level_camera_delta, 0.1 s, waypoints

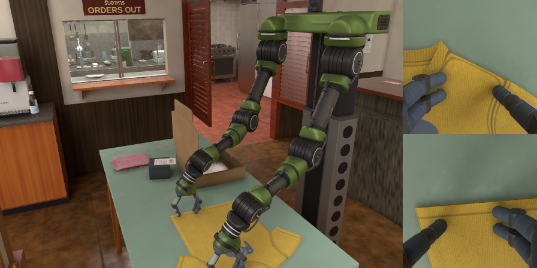R -78 782 1182, 0 100 0, 92 0 39, 55, tips 0 -37 146, 12 35 147, -12 36 146. L 66 783 835, 0 100 0, -92 0 -38, 56, tips 0 37 145, 12 -36 146, -12 -36 146. Base. Camera 805, -1 34 94, 100 2 0

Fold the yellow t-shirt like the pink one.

R500508500501501500501t500500500i500500500m500500500 L500508500500501500499t500500500i500500500m500500500 B501501500
